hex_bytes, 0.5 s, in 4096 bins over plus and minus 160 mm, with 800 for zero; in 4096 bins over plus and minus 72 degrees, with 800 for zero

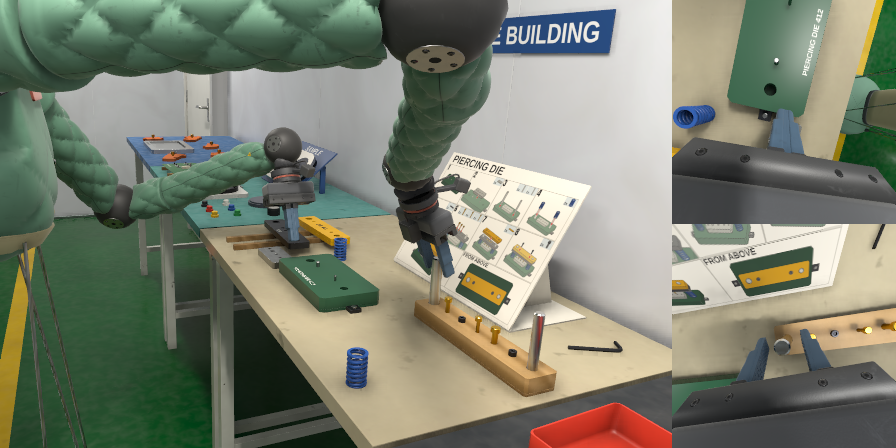R 205 349 1032, 36 91 19, 47 0 -88, 45. L -81 376 1278, 16 92 -35, -90 -1 -43, 0. Base. Camera 1315, 1 26 97, 100 -4 0

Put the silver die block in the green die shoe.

8018068068008008009756A483575D7FB7FE807A2E800800800
